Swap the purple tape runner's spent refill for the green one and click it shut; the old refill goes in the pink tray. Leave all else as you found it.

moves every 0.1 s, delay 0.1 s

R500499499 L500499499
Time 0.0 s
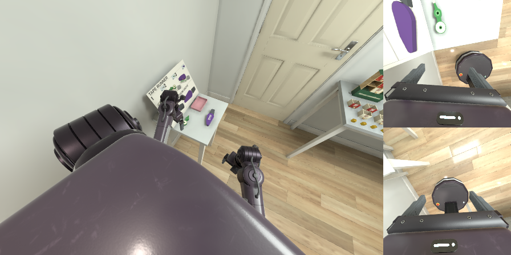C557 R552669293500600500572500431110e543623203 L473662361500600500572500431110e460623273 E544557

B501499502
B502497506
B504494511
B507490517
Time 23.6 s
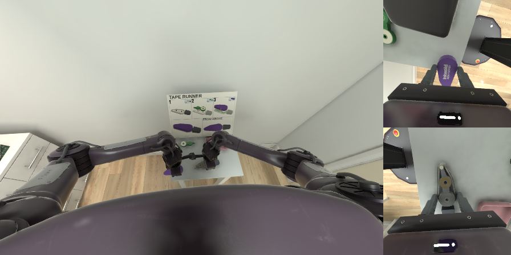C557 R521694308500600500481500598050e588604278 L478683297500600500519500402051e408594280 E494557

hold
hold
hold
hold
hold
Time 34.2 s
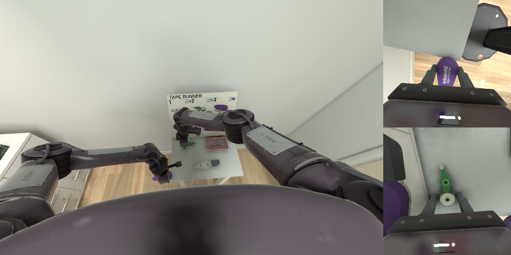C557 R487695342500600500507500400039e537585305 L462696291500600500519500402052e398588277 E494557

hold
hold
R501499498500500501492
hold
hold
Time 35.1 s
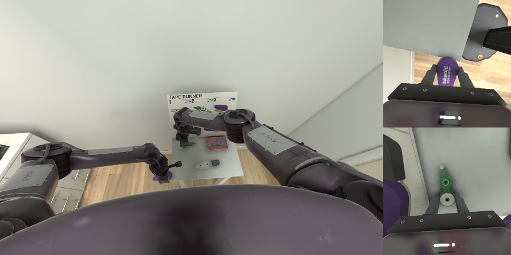C557 R487694342500600500507500400037e538584306 L462696291500600500519500402052e398588277 E494557

R502480499500501500500
R503484498499506500500
R505490497499512499500
R507495494500521500500
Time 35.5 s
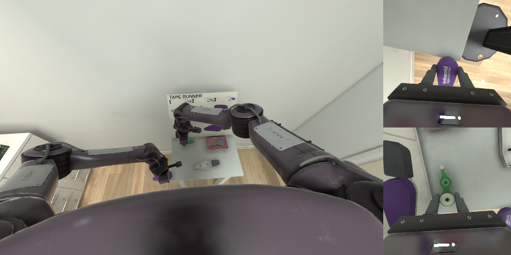C557 R487687342500600500500500400037e543581309 L462696291500600500519500402052e398588277 E494557

R510499492500530500500
R513500491500536500500
R515499490500539500500
R516499489500540500500
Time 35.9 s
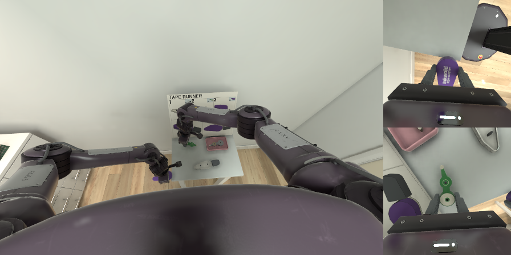C557 R492686339500600500455500411037e552585307 L462696291500600500519500402052e398588277 E494557

R515500488500540500500
R514500488500541500500
R513499488500541500500
R513499488500540500500
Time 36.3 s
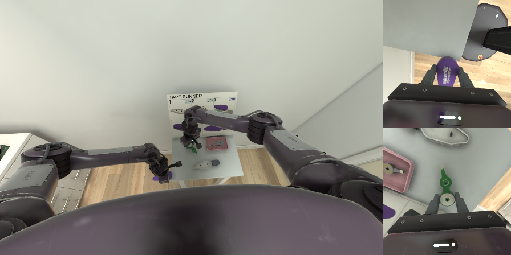C557 R497686334500600500411500454037e561590304 L462696291500600500519500402052e398588277 E494557

R513500488499540499500
R513500489499541499500
R512499488500541500500 L500498499
R511499488500541500500 L500492499
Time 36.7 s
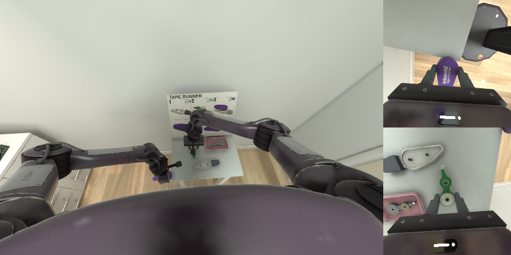C557 R503686330500600499401500513037e568595299 L462696291500600500519500402052e398588277 E494557

R510500488500540500500 L501486500
R509500488500540500500 L505482501
R509501488500541499500 L509482503
R508501489500540499500 L515486505
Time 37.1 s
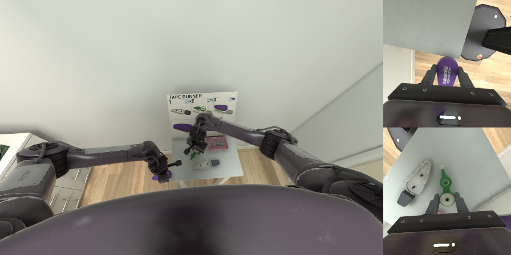C557 R507686325500600500427500568037e573600293 L463690292500600500519500402052e397586278 E494557

R506501491500537500500 L519491507
R505500493500531500500 L521493508
R504500494500524500500 L521494508
R502500496500515500500 L519495507
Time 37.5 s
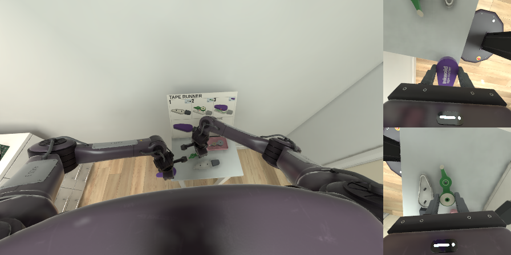C557 R509687321500600500471500596037e575604288 L471686295500600500519500402052e404588283 E494557

R500500498500508500500 L515495505
L509497502
L502499500
R500499499
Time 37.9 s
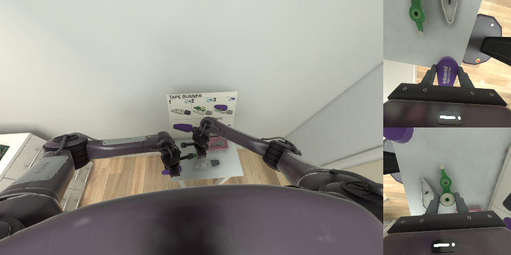C557 R509687321500600499481501598037e574604287 L476684297500600500519500402052e408589285 E494557

L500499499
hold
hold
hold
hold
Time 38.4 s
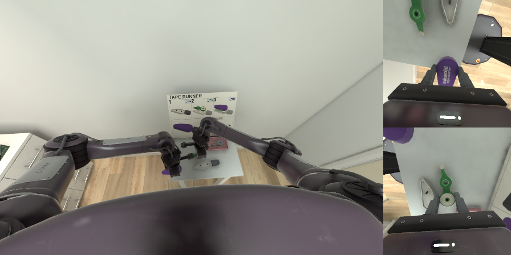C557 R509687321500600499481501598037e575604288 L476684297500600500519500402052e408589285 E494557

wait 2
R505500493
R512500486
R521500476
R527500469499501500500
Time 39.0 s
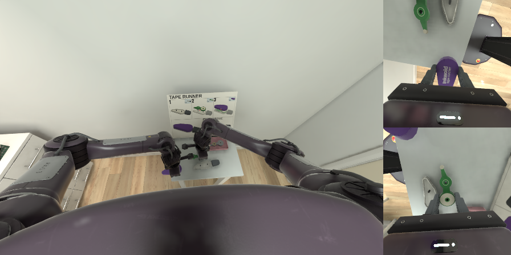C557 R513687317500600500481500598037e581604284 L476684297500600500519500402052e408588285 E494557

R522503474
R513505485
R505504493
hold
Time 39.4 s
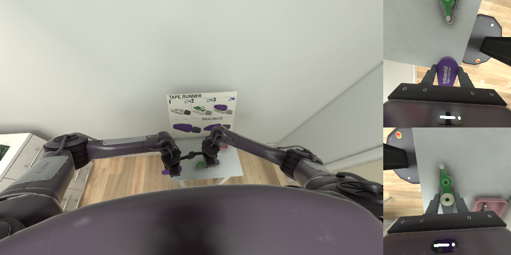C557 R520689308500600499482501598037e587604280 L476684297500600500519500402052e407589285 E494557

hold
hold
hold
R500501499
R500503499
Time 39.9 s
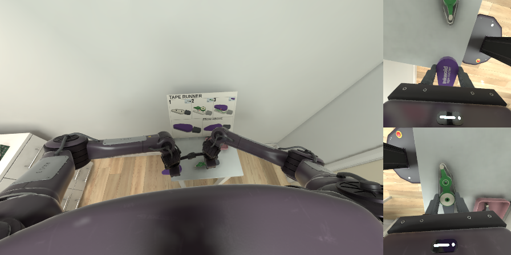C557 R521689308500600499482501598037e588604279 L476684297500600500519500402052e408589285 E494557

R500504499
R500505499
R500505499
R500504499
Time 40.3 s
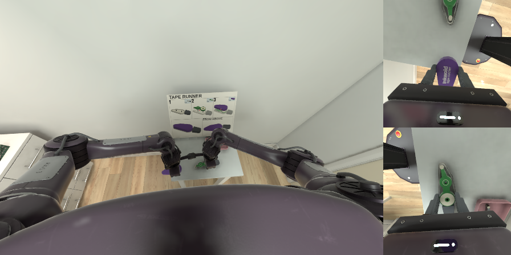C557 R521691308500600499482501598037e588604279 L476684297500600500519500402052e408589285 E494557

R500504499
R500504499
R500503499
R500502499
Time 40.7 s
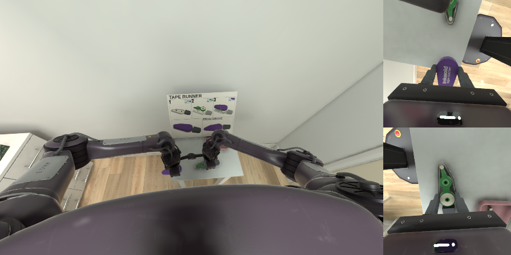C557 R521693308500600499482501598037e587605278 L476684297500600500519500402052e408589285 E494557

R500502499
hold
R500500499
hold
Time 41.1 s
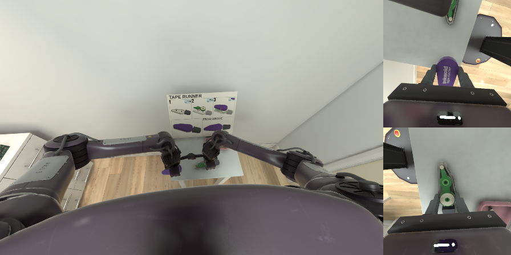C557 R521694308500600499482501598037e587605278 L476684297500600500519500402052e408589285 E494557

hold
R500500499500500500513
hold
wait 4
R500495499 L503499501
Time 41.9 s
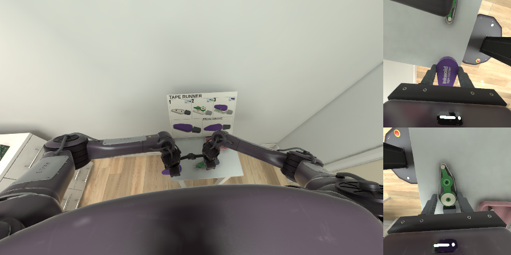C557 R521694308500600499482501598050e587605278 L476684297500600500519500402052e408589285 E494557

R500486499 L510499505
R505477501 L521500511
R514472503e513486508 L532500518e534501516
R527474505e524474512 L539499521
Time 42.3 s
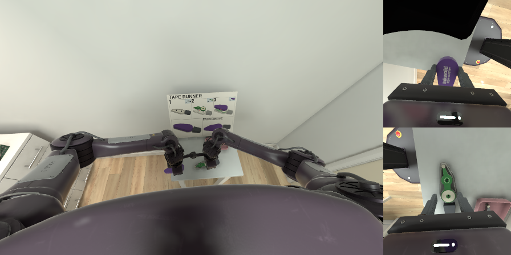C557 R523687308500600499482501598050e591602280 L483685301500600500519500402052e417589289 E494557

R541480507e533468506 L542499522500501500500
R548484507500500500500e535471494 L542500522
R549485508e533473488 L541499522
R549485508 L540498521
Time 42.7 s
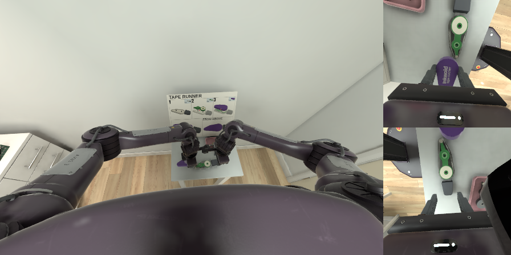C557 R540678311500600499482501598050e606588278 L501685311500600499518499402052e436589294 E494557

R548485509501500500500 L539499522
R542487507 L534499519
R531490505 L524499513
R518494503 L513499507
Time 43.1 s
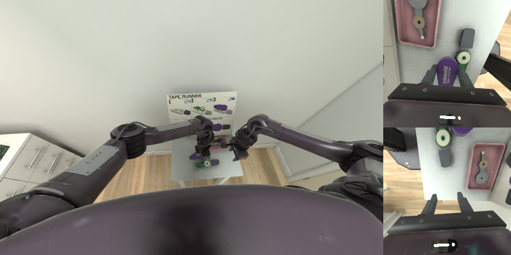C557 R560673315500600500482500598050e615578271 L517685320500600499518499402052e454587294 E494557

hold
R500499499
hold
hold
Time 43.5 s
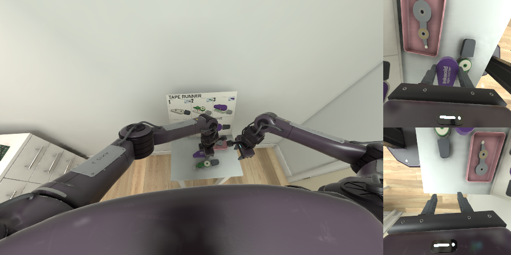C557 R563672316500600500482500598050e616577271 L519685322500600500518500402052e456587294 E494557

hold
hold
hold
R498499499
